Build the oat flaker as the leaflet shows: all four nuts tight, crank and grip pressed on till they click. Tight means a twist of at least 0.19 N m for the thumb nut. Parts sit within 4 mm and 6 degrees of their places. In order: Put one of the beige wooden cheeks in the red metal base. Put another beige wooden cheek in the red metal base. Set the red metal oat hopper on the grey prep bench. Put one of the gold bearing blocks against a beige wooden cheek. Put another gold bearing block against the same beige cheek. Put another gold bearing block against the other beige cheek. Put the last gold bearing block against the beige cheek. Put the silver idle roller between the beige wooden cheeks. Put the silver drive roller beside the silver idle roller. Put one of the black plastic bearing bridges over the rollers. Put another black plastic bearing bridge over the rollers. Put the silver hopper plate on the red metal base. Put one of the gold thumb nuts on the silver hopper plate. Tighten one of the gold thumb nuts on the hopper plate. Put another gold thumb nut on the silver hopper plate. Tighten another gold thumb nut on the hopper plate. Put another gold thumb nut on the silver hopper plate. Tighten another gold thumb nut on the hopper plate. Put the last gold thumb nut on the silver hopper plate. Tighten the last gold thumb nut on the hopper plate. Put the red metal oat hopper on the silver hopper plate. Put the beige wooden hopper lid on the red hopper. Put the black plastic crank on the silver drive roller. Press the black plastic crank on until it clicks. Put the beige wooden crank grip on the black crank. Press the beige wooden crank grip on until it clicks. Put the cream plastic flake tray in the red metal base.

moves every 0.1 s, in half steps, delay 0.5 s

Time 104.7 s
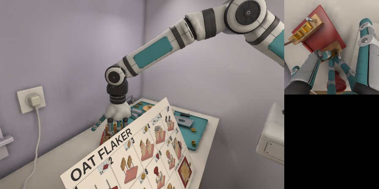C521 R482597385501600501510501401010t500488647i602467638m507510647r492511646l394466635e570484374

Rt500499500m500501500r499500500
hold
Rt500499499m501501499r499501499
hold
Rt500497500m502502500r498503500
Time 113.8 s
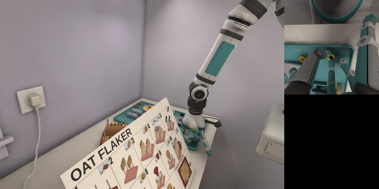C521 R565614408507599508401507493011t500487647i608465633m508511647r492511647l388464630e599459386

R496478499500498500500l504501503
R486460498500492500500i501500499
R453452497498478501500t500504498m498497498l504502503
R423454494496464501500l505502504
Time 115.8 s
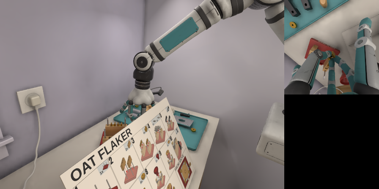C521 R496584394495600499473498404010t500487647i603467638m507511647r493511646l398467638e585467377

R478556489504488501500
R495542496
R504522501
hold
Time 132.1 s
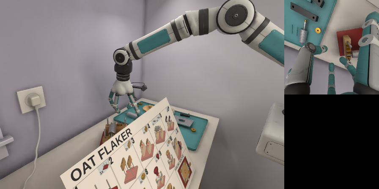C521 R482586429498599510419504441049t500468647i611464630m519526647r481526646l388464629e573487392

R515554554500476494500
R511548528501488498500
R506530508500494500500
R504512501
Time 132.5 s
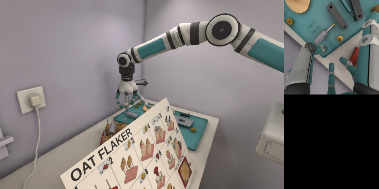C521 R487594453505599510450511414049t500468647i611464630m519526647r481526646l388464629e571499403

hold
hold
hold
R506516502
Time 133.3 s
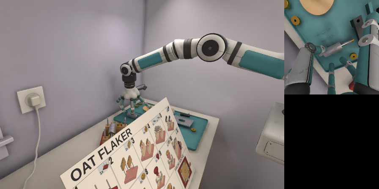C521 R489605461507599510461512409049t500468647i611464630m519526647r481526646l388464629e569508407

R502504501t500505500m497496500r502496500
Rt500505500m497496500r502496500
Rt500505500m499500500r502496500
Rt500500499m500500499r503496500
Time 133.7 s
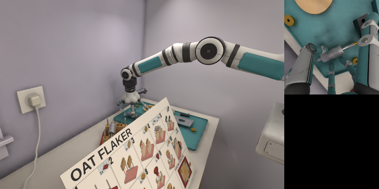C521 R490613461507599510461512409042t500472647i610464632m517523647r483524646l387464629e569513408

Rt500499499
Rr503496500
Rt500510496i500501500m496493497r503496497l501500501
Rt500518492i497501502m491487493r507490493l503501503
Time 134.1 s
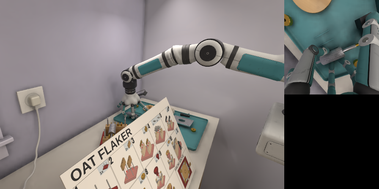C521 R490614462506599510461512409034t500476647i612464630m515522648r485520646l387464629e569513408

Rt500523488i494502505m488483490r510486489l505501504
R504494499500502500500i494502505m490484491r510485490l506502505
R503476497498506501500i495501504m493485492r508484490l506502505
R502460492493512504500i496501503l506502505
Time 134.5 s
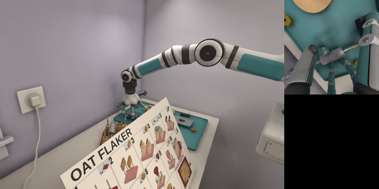C521 R490614461506599510461512409032t500476646i612464630m515521646r487517647l388464629e569513408

R502456480482530505500i498501502m495486493r506483491l506502504
R503460468472548504500i498501501l506502504
R502468463468558503500r505483491l506502504
R503470461466560501500m496485493l506502504
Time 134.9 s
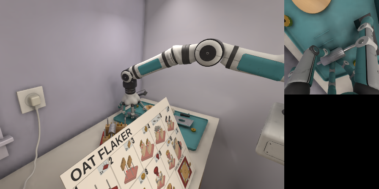C521 R490612461507599509460511409026t500479646i603467638m510519645r490518645l393465634e569512408

R504474459467562499500r505483491l506502504
R504472459468562497500l506502503
R505474462468562495500r504482491l506502503
R504476464471562494500m497486493l505502503
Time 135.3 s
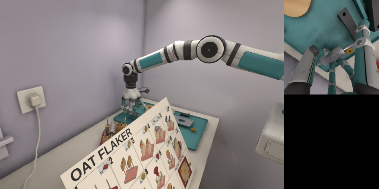C521 R490605455503599490433495426026t500479646i597468642m510519645r490518645l400468639e571510410

R505476462471562494500
R505474462471564494500
R507474462471564492500
R508474465473562492500t500522487m498486494r503482491l501500500
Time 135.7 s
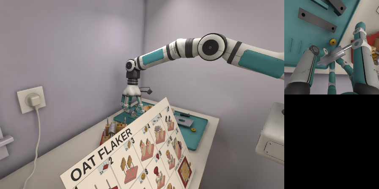C521 R490600446496594467408484466026t500478646i595469643m510519645r489517645l407470643e573507412

R509474463473562492500
R509474463474562490500
R509474463474562490500
R509474463471562492500t499522487m500486494
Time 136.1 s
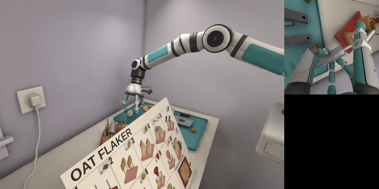C521 R490595436480586453403489521026t500478646i595469643m510518645r489517645l410471645e577498412

R511474464471562494500
R511476464471560494500
R509476463469560493500
R507478460466560494500m501486495r502482492
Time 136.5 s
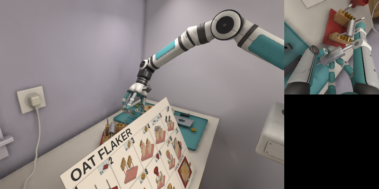C521 R490591429464579450419501559026t500478646i595469643m510518645r489517645l411471645e583486409

R508480459466558496500
R508482457464556496500t499523486r502482491
R507484456462556495500
R505486456461556497500
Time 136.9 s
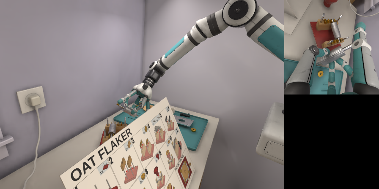C521 R491586421446571454455521587026t500478646i595469643m510518645r489517645l411471645e589475404

R503490455459556496500t499523486m502486495
R500492456459552496500
R499496462464546496500
R496500470468540497500
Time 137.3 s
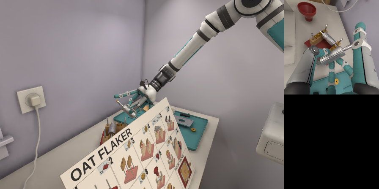C521 R492583411429561465500550587026t500478646i595469643m510519645r488517646l411471645e593468398

R490502476471534500500t499523485m503486495r501482491
R487504480471532500500
R482508482471532498500t499523486m504486495
R480512484471532498500t499522487r501481491
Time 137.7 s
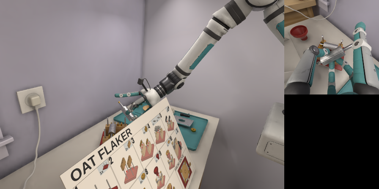C521 R491582403421556476528569567026t500478646i595469643m510519645r488517646l411471645e594464391

R474522488475532499500
R475532493479528500500
R485540496489518501500t499522487m505486496
R496536499t499522486
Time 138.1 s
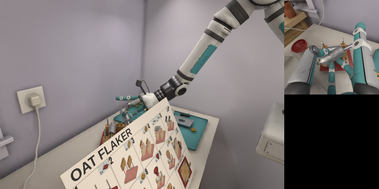C521 R488584398417553485543580541027t500479646i595469643m510519645r488517646l411471645e591465387

R504522499t499522486r500481491
Rt499522486
Rt499522486m505486496
Rt499522487
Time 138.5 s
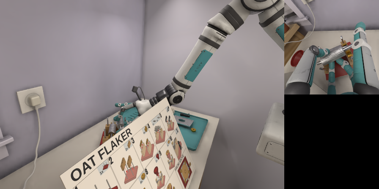C521 R482592397415552494550585519027t500479646i595469643m511519645r488517646l411471645e584470385

R502496501500500500500t499522487m506486496
R502496501498508499500t499522486
R502498499496514499500t499522486
Rt498522486m506486496
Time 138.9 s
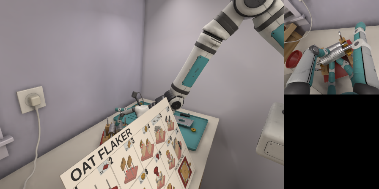C521 R482594397415551494550585520027t500479646i595469643m511519645r488517646l411471645e582472385

R502500499t498522487
R504502501499502502500t498522487m507486496
R504504501t498522486r499480491
R502504499500500500500t498522486
R502504501t498522486
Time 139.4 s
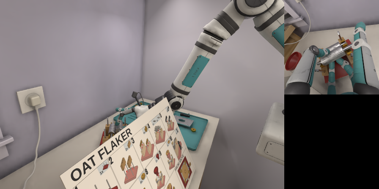C521 R482595397415552498551585515027t500479646i595469643m511519645r488517646l411471645e582472384

R504504501t498522487
R504504501t498522486
R502504501t498522486
R502504499t498522486m507486496
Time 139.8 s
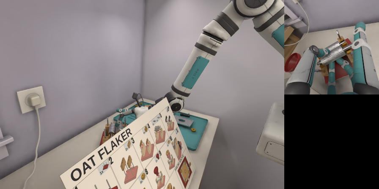C521 R482596397414552499551585514027t500479646i595469643m511519645r488517646l411471645e581473384

Rt498522486
Rt498522486
Rt498522486m508486496
Rt498522486
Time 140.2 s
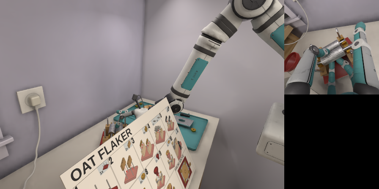C521 R482598397415552498551585514027t500479646i595469643m511519645r488517646l411471645e580474384

R502496501t499517491i504499498m502491498r504487494
Rt500506497i501500499m501496499r500495498
Rt500499500i499500500m499500500r499500500
Ri499500501m501500500r499500500
Rt500499500r499500500
Rm502500500
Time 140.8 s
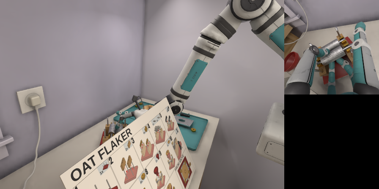C521 R482599396415552498551585514027t500479646i595469643m512519646r488517646l411471645e580475384

Rt500497500i502499499m504502500r496502500l496499498
Rt500497500i503499498m504502500r496503500
Rm504502500r496503500
Rm502501500r497502500l498499499
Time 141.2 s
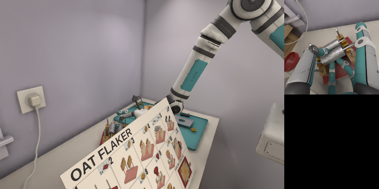C521 R482598397415552499551585514031t500477646i596469643m511521646r488520646l411471645e580475384

Rm500500499r497502500
Rm499499500
hold
hold
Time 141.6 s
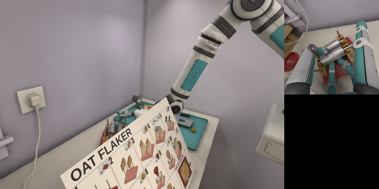C521 R482598397415552499551585515036t500474646i597468642m514523646r486521646l408470644e580475384

hold
hold
R523486500r498500500
R548472501i514495489m501499500r498500501l480494486
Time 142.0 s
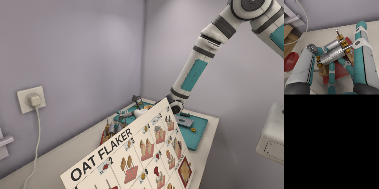C521 R482598397415552498551585515038t500474646i596469642m515523646r485523646l407470643e580475384

R569458506509494496500t500501500i516495487
R580454511520486489500t500506497i513496490m498495498r503496498l487496491
R574464526535476481500t500500501i508498493m500500501r501500500l494498495
R559480540545468476500t500501500m500499500r501500500
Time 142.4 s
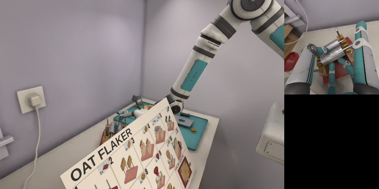C521 R483598397415552498551585515038t500474646i596469642m515522646r484523646l407470643e581473384

R545492546548462472500t500504499i501500499m498497499r503497499l502500501
R537496544546458472500t500498501i501499499m501501501r500500501l500500499
R530498540539460474500t500497501
R524500538534464477500l497499498
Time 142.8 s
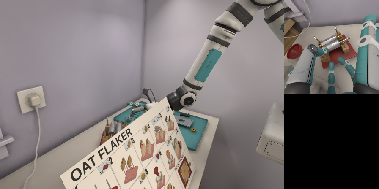C521 R499590399419558498555577532033t500477645i610464632m514520645r484521645l389464631e593462384

R522502533531466480500m501501500l499500500
R519500528526466481500l499500500
R520500525522468481500
R517500526522468483500
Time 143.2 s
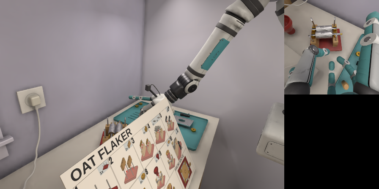C521 R508590409434575498551547572036t500475646i613463629m515521647r485521646l389464630e600458386

R518502524520468483500
R518504524520466481500
R517504526520464481500
R520504531521458479500
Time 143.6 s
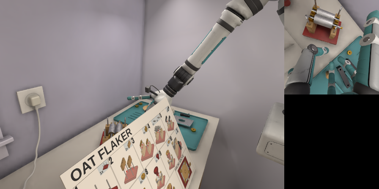C521 R512590416445584499536525590037t500474647i613463629m516521646r485522647l387463629e602458387

R522506538522450475500
R525508543520444473500
R526510545519442472500
R528512546517440472500
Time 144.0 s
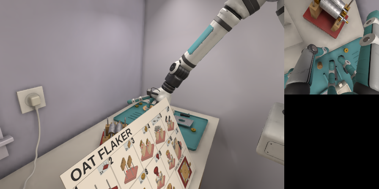C521 R515591421456590499517510598037t500474647i613463629m516521646r485522647l387464629e601458389

R530518548515440471500
R526530547510440472500
R523542542505444474500
R517546528503460482500
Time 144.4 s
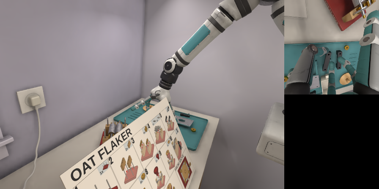C521 R520593429474597499477495597037t500474647i613463629m516521646r485522647l387464629e599461392

R509542511501478490500
R504526501502490494500
R502510499
hold
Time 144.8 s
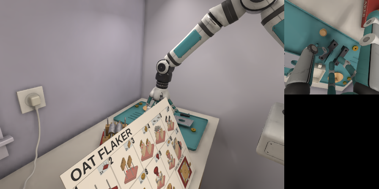C521 R525600439495600499437497578037t500474647i613463629m516521646r485522647l387464629e592469399

hold
R500508500499500502500
R499520502t500502500m499499500r501498500
R501524502499500502500t500505500m497496500r503496500
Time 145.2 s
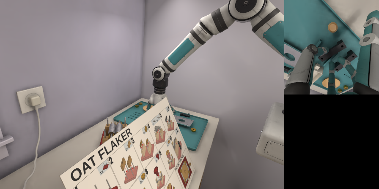C521 R526607441501600500429500570037t500474647i613463629m516521646r485522647l387464629e588473401

R502520501r503496500
R502510499t500505500m497496500r503496500
Rt500505500m497496500r503496500
Rt500505500m497496500r503496500
